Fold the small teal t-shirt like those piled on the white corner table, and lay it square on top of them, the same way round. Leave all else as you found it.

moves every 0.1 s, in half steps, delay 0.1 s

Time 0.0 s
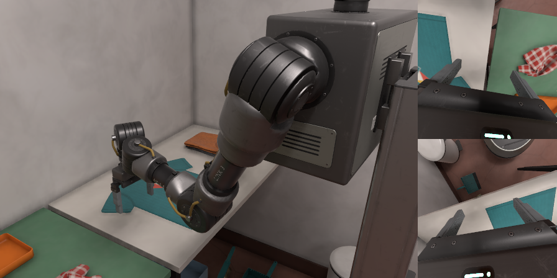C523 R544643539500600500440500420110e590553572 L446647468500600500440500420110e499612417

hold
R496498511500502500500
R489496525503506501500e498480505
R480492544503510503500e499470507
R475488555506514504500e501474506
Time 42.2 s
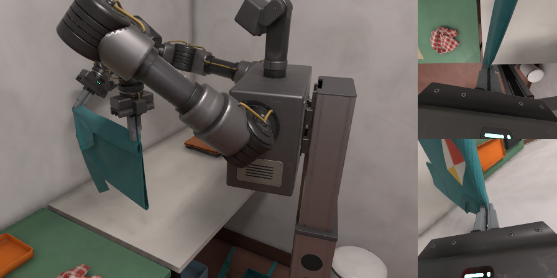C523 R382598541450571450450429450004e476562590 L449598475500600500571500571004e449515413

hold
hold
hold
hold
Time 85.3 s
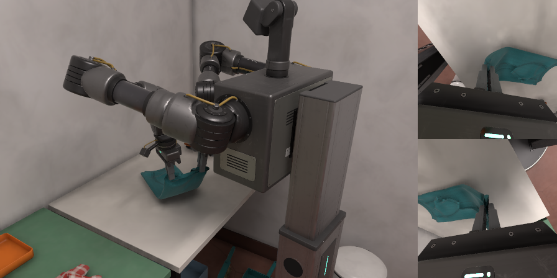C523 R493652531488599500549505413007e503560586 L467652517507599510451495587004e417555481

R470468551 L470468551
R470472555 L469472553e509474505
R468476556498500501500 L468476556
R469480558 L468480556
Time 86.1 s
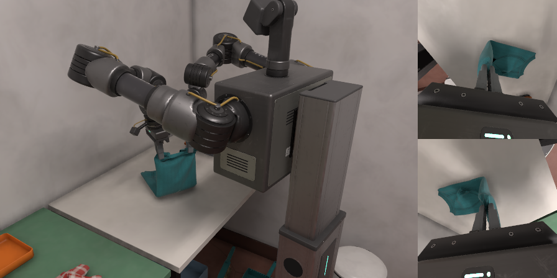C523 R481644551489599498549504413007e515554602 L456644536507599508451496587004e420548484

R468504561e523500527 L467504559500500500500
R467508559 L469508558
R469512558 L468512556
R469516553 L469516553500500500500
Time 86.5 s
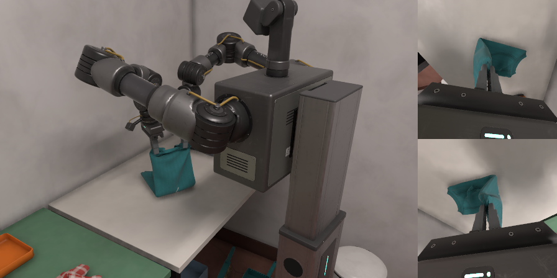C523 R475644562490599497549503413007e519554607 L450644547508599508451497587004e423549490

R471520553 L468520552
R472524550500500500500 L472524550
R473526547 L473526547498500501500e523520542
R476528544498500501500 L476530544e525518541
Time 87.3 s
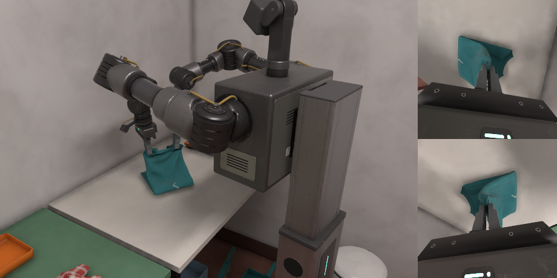C523 R465653580490599496549502413007e521562611 L440653565508599506451498587004e430558504

R485536529 L485536529
R487536525 L487534525
R488534523 L488534523500500500500
R489534518500500500500 L489534518
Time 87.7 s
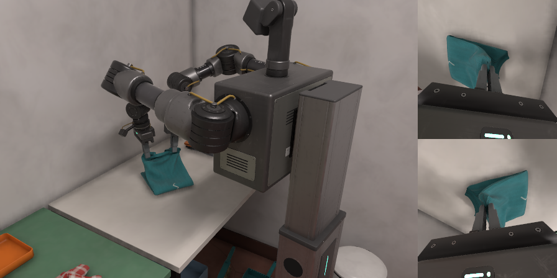C523 R462661586490599496549501413007e520567611 L436661572508599506451498587004e434564510

R490532516 L490534516
R492532512 L491532513
R494530511500500500500 L494530511
R493528510 L496528511
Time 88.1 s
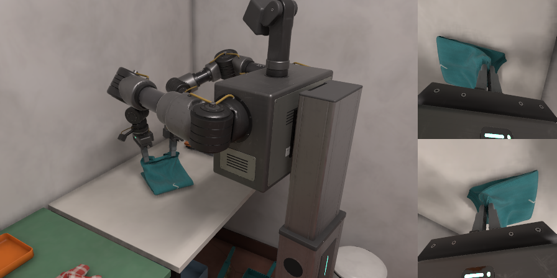C523 R460667589490599496549501413007e519572611 L434667575508599506451499587004e437570513

R495526509 L495526509
R496524506 L496524506
R498520505 L498522505
R498518505 L498518505
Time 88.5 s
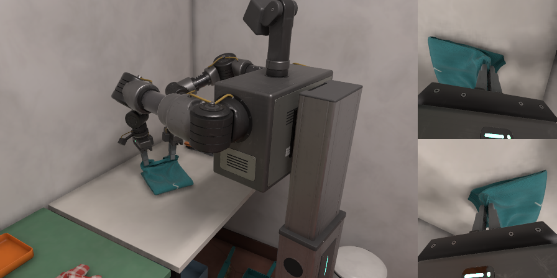C523 R459672591490599496549501413007e518576610 L433672576508599506451499587004e439575516

R499516503 L498514505497500499500
R499510503 L499510503
hold
hold
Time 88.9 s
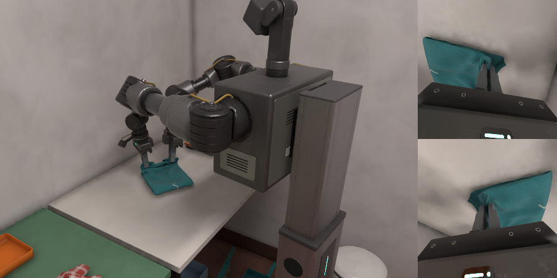C523 R459675591490599496549501413007e518578609 L433675577509599505451500587004e442578518

hold
hold
hold
R502508499497500499500 L502506499
R502516499 L502516499
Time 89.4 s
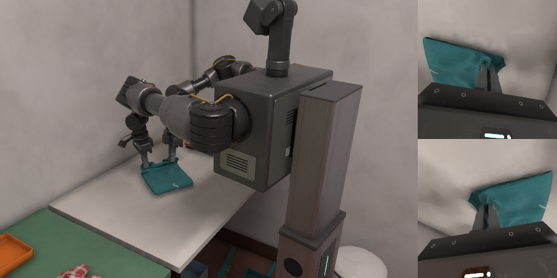C523 R459675591490599496549501413007e518578609 L433675577509599505451500587004e442578518

R504524498 L504524498
R505524498 L504524498
R505524498 L505524498
R505522498 L505522498
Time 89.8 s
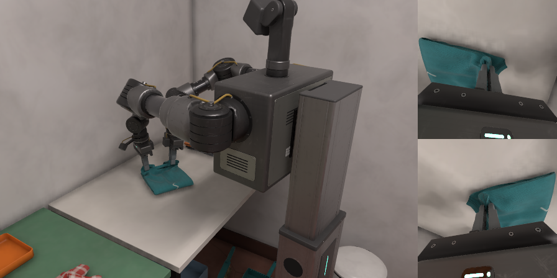C523 R459679591491599495549500413007e518581609 L433678577509599505451500587004e442581518

R504516498 L504516498
R502512499500500500511 L502510499500500500514
R499506503 L500506500
R496502506500500500517 L497502503500500500526
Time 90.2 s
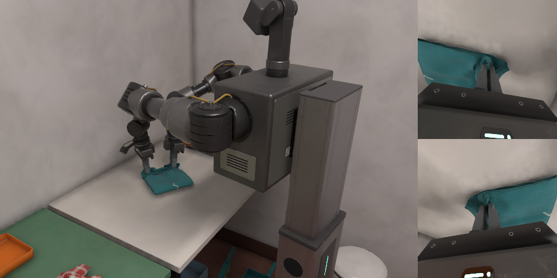C523 R460682591491599495549500413013e518583609 L434682577509599505451500587004e443583518

R495498509 L495500509
R494496511500500500511 L495498513500500500512
R492496512 L493498514
R491496515500500500508 L491496515500500500508
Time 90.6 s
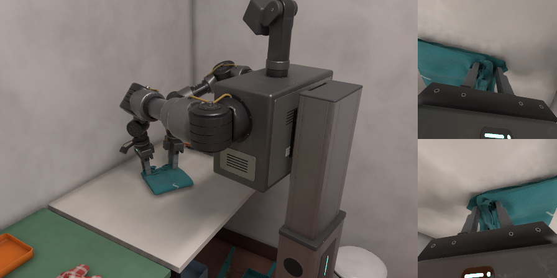C523 R459682592491599495549500413042e518583609 L433682578509599505451500587042e444584520

R491496515503500501500 L491496515503500501500
R490496518503500503500 L490494516
R489494518505500502500 L489494520505500502500
R488492521505500502500 L488492523
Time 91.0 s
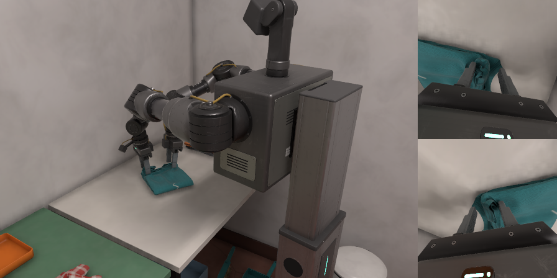C523 R457681595490599496549501413050e517583608 L432681581509599506451499587050e447586522

R488488523505500502500 L487490524504500505500
R488488523503500503500 L488488521503500503500
R489484520503500503500 L489482520506500504500
R490478518503500503500 L490478518
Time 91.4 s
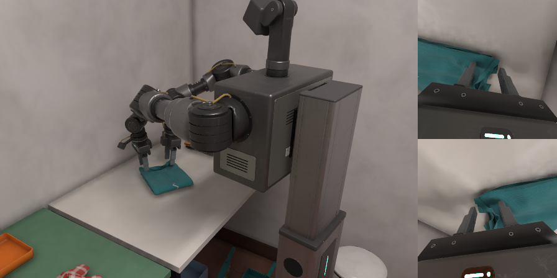C523 R455680599489599499549504413050e517582608 L429680585507599509451496587050e451587524

R492470512503500503500 L492470512
R496466506503500501500 L496468506
R500464500 L501464502
R503466497 L503464497
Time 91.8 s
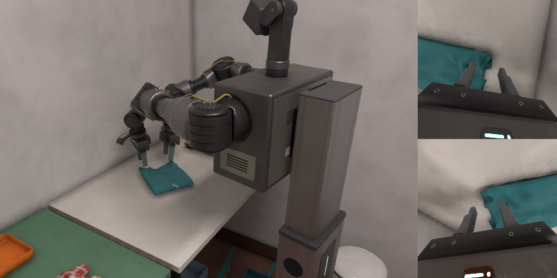C523 R454675602487599501549507413050e517579609 L428675587506599511451494587050e452585525

R503470492 L505470491
R505478491e502476505 L504478489
R504488494 L504488494
L501494497
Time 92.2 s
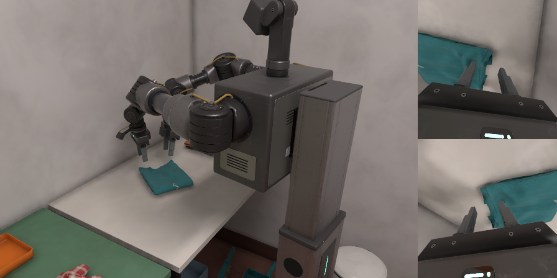C523 R454669601487599501549507413050e518574609 L429669586506599511451493587050e448579523

hold
hold
hold
R503500492500500500492 L498496490502498499500
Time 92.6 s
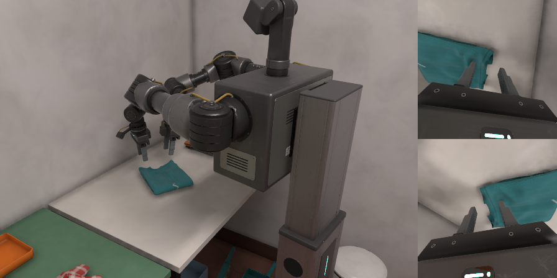C523 R454668601488599501549507413050e518573609 L429668586506599511451494587050e448578522

R504500485 L497492479501496497500
R507500477502500499500 L494488468503494497500
R508500474 L494488463502494495500
R509500472502500499500 L494486457502494495500
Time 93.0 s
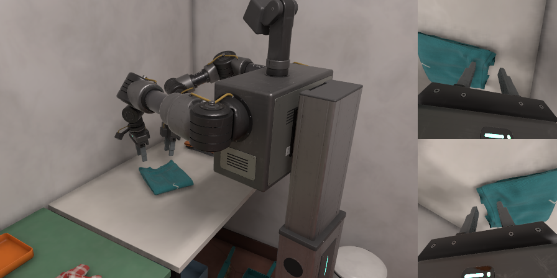C523 R455669598488599501549507413042e518573609 L428667582507599512449493586050e442575518

R508500470 L495484454499494494500
R509500467502500499500 L497484449499492494500
R510500465 L498482446501492493500
R510502460504500498500 L498480442503492492500
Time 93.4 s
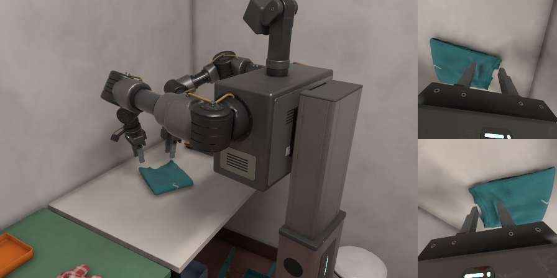C523 R457669592488599503549508413042e517573609 L427664573510599513445495583050e433571509

R510502458 L499480439503490492500
R511502457 L502482436502490490500
R511502457502500499500 L503482435500490491500
R511504456504500498500 L506480431500490491500
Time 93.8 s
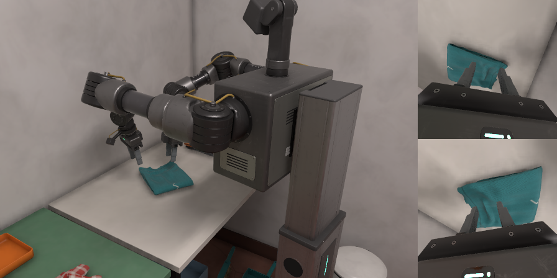C523 R459669585489599504549509413042e516573607 L427661562514598516439496579050e422569496

R510506454 L509480432502488490500
R509506452503500497500 L512480429502488490500
R511504451504500498500 L513482431502488490500
R509506448504500498500 L516482433505488491500
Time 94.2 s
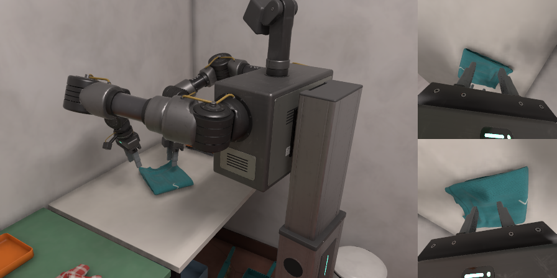C523 R461670577490599506549510413042e513574604 L428657551518597518434498575050e415567481

R509508448504502500500 L519484434507486490500
R508512444505502498500 L522484437509486491500
R506514445506500499500e469502457 L524484436509484491500
R505516447506500499500 L524486436509484491500
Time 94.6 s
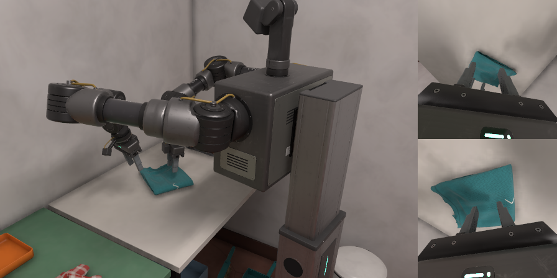C523 R462672566491599510548513413042e508576598 L432654537521595525427499568050e410568464

R505516454506500499500 L527486437509486491500
R506518460 L528486441507486492500
R505520467504500498500 L530486445507488492500
R504520479504500500500 L530488449507488492500
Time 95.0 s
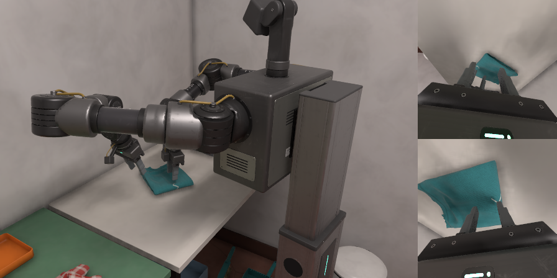C523 R463675557491599513548516414042e503578590 L437651525523592532420499560050e407570447

R503520483 L529490452508488494500
R502524490 L528492455506488495500e504504437
R503526492 L527492457506490495500e507502442
R503528497 L527492462506492495500
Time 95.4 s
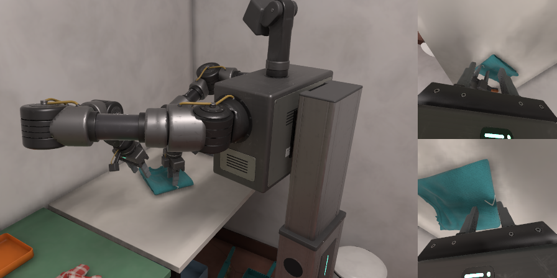C523 R464679554491598515548517414042e502581586 L442649517523589538416499554050e408571434

R503528497 L525492467505492496500
R501528497502500499500 L522496470505494496500
R499524498 L518496477503494497500
R500518500 L511498486
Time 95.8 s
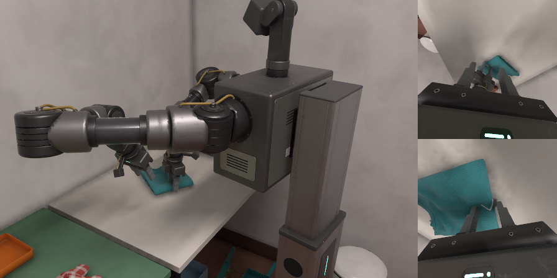C523 R464685554491598515548518414042e501585585 L447648510524587543413499549050e409572425

R502512499
R501508502 L502500499
R500508500
R500506500
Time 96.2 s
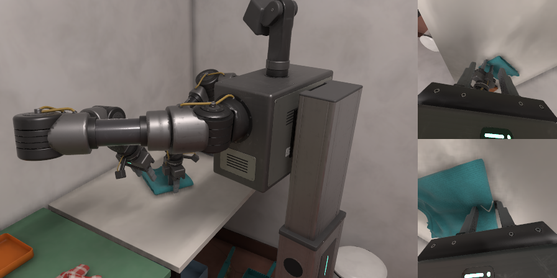C523 R464687553491598515548518414042e501587584 L448648509524587544412500548050e410573422

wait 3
R500502500
R500504500500500500497
hold
R499504503500500500494
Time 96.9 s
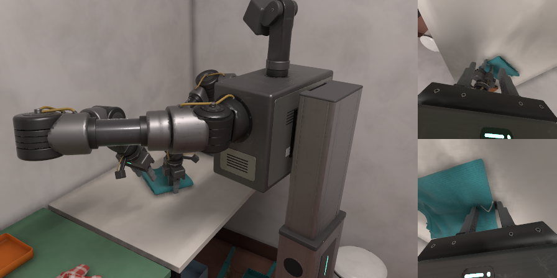C523 R464687553491598516548518414042e501588584 L448648508524587544412500548050e410573422

hold
R498502505500500500497
R498502505503500501500
R498502505503500503497
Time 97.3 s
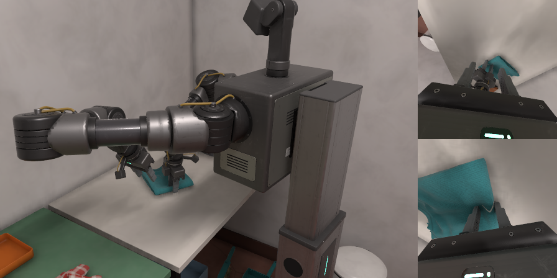C523 R464688554491598516548518414033e501588584 L448648508524587544412500548050e410573422

R497502503503500503500
R499502503503500503497
R499502503505500502500
R499504503505500502497
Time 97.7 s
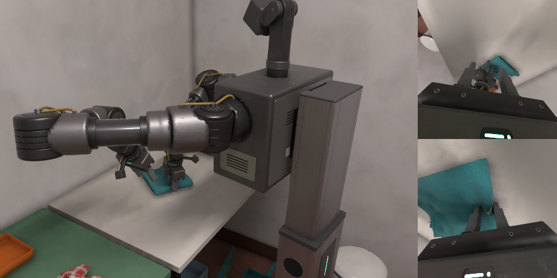C523 R463687555490598518548521415027e501588583 L448648508524587544412500548050e410573422

R497502503506500504500
R498502505506500504496
hold
R498502505500500500497
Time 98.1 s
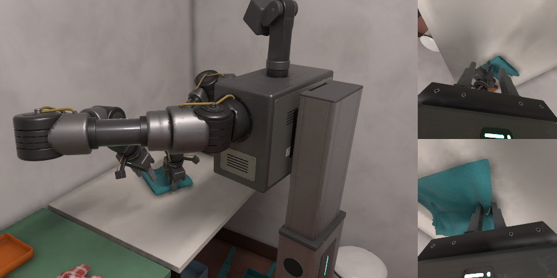C523 R463687555487597522548525416021e500588582 L448648508524587544413500548050e410573422

R498502505500500500500
R498502505500502500496
R498502505
R498500505500500500493
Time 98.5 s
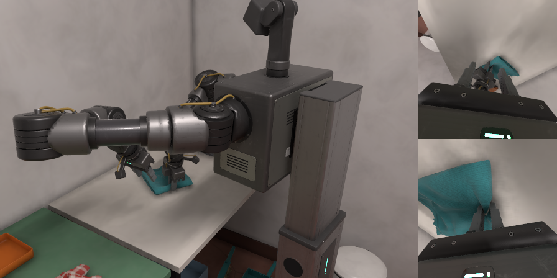C523 R463687556487597523547526416015e500587582 L448648508524587544412500548050e410573422

R498500505500500500493
R498502505
R498502505
hold
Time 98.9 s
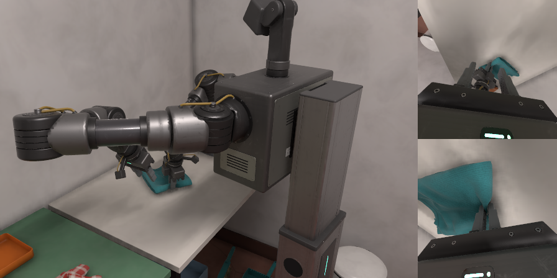C523 R462687556487597523547526416007e500587582 L448648508524587544412500548050e410573422

hold
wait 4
R500498504
R500494504
R500488504
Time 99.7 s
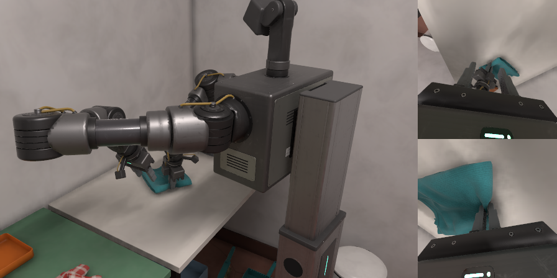C523 R462687556487597523547526416007e500587582 L448648508524587544412500548050e410573422

R498484505
R498480505499500498495
R497478503
R497474503497500499500e501474506
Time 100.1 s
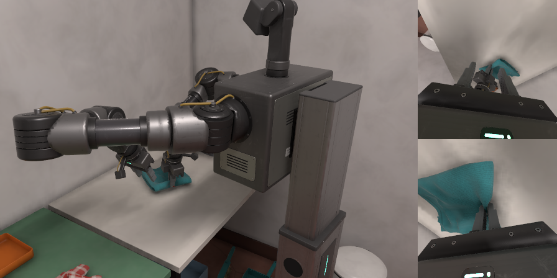C523 R462684558488597522547525416007e501585583 L448648508524587544413500548050e410573422

R496470506
R497466508
R497466508497500499500
R495462509497500499500
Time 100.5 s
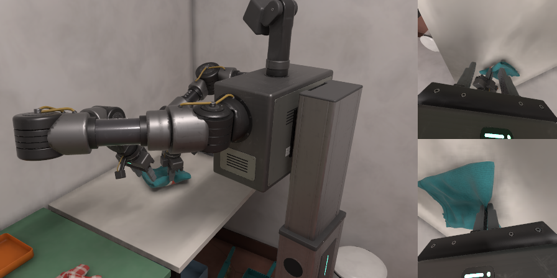C523 R461678559488597521547525415004e501580585 L448648508524587544413500548050e410572422

R495460509497500497500
R495460509496500495500
R494456511494500496500
R492456512494500496500
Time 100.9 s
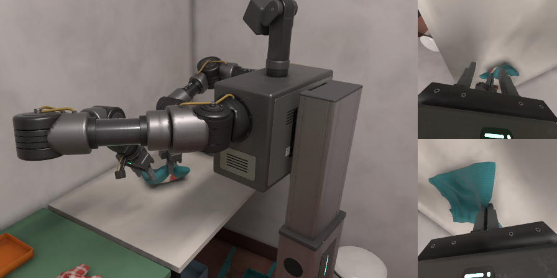C523 R460671560490598519548521415004e502575587 L448648508524587544413500548050e410572422

R492454512494500496500
R492454512494500496500e508454507
R493450514494500496500e509442505
R495448513492500497500e512442508
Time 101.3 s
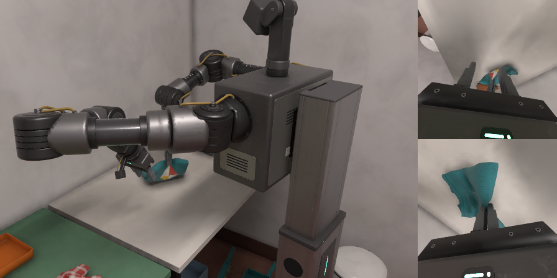C523 R459662563492599515548517414004e504569590 L448648509524587544412500548050e410572422

R495448513491500495500
R495450513491500495500
R493448514491500495500
R493448514491500495500
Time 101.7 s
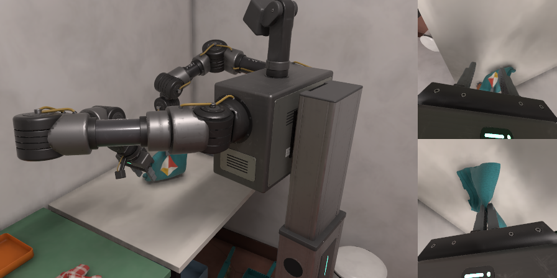C523 R458652565495599510549511413004e506560591 L448648508524587544412500548050e410573422

R493448514491500495500e512458503
R495450513491500495500e513452499
R499450512491500495500e513454499
R503454512491500495500
